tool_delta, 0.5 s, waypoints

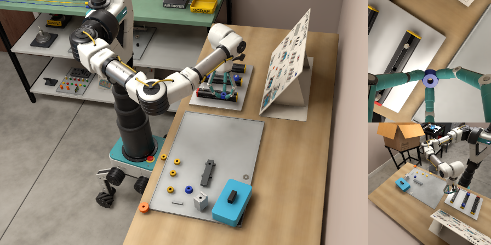R 42 1277 1360, 0 100 0, -25 0 -97, 21, tips 0 -16 199, 15 9 199, -15 9 199. Base. Camera 1375, -7 72 69, 100 9 0

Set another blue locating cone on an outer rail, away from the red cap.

R509446500501501500485t500515495i481487492m521489492 B500500500
